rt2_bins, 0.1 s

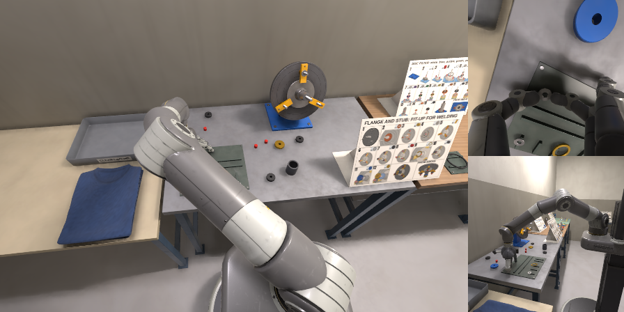R 612 372 878, 0 -1 -100, 50 -87 1, 17, tips 0 -23 158, 30 105 173, 0 18 160, -30 110 168. Base. Head 0 54. Camera 14 157 1694, 59 0 -81, 0 -100 0

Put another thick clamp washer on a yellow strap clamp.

0 130 122 134 129 127 123 251 128 128 128 128 128 128 128 128 128 128 125 130 128 128 128 128 128
